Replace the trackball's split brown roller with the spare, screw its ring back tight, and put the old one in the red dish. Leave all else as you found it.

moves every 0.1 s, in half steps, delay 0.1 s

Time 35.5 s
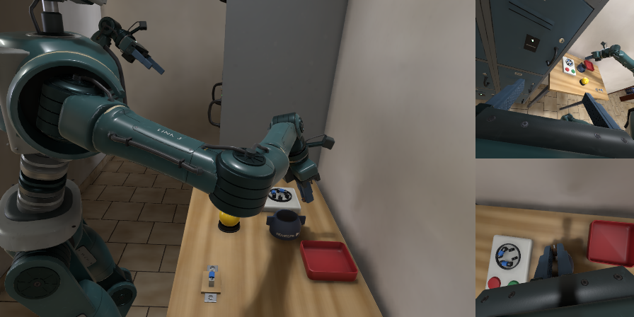C523 R558609436538591514532502405011e507557358 L438551552579555472487471405110e350578550

R530516396498520504500e475492449
R527520405498518504500
R522516423498514502500
R517510447498510502500
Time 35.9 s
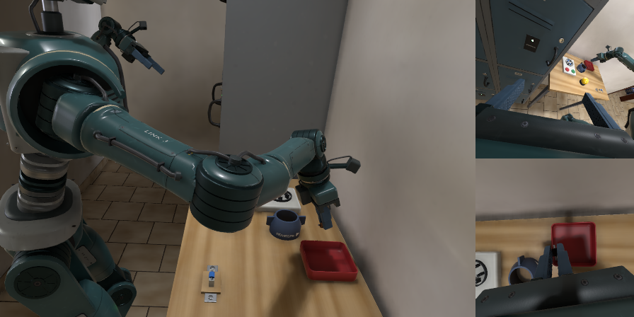C523 R564613414536593507518501402011e502555349 L438551552579555472487471405110e350578550

R510506468498506500500
hold
hold
R500500500
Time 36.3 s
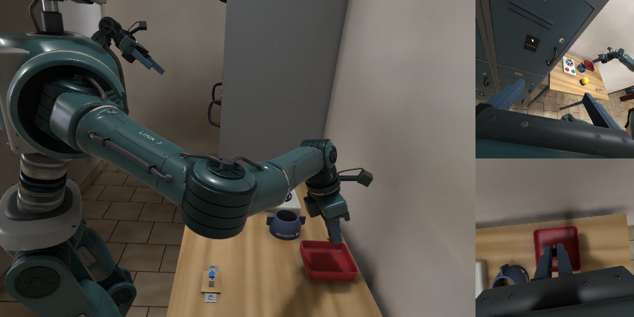C523 R566614409536593505515500401011e501555347 L438551552579555472487471405110e350578550

hold
R498510500
R496528502
R494546504
R496560504
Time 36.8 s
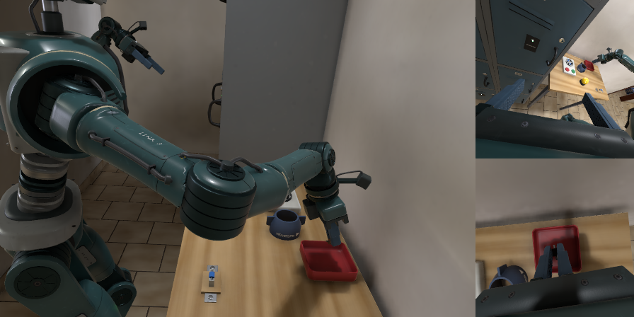C523 R565618409536593505515500401011e501557348 L438551552579555472487471405110e350578550

R498558502
R498544502
R498526500
hold
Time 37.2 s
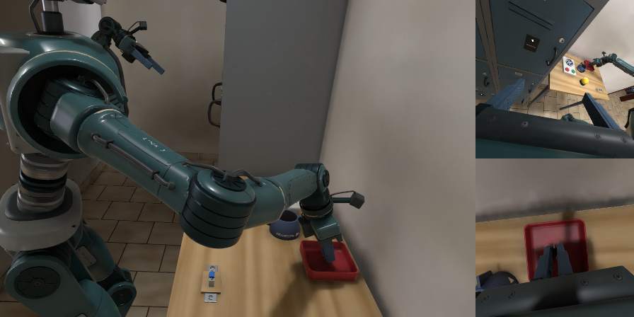C523 R565629409536593505515500401011e501561349 L438551552579555472487471405110e350578550

R500502500
hold
hold
R500500500500500500511
hold
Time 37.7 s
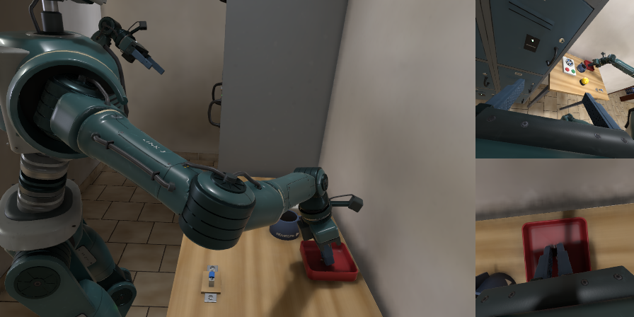C523 R565630409536593505515500401012e501561349 L438551552579555472487471405110e350578550

hold
hold
R500490500
R500472500
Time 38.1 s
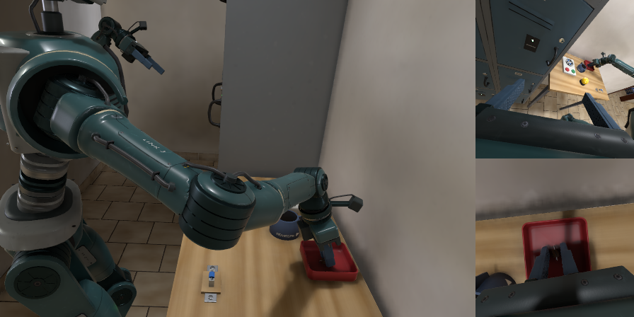C523 R565629409536593505515500401022e501561349 L438551552579555472487471405110e350578550

R496446498500498500500
R488424495498492502500
R467422488496478502500
R437434478492460502500
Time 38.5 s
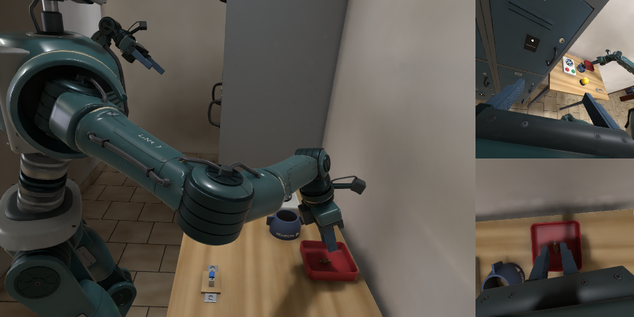C523 R561615408535593507522499403022e499555344 L438551552579555472487471405110e350578550

R411454471490444501500
R400474466490436503500
R394488466492432502500
R392496466498428500500
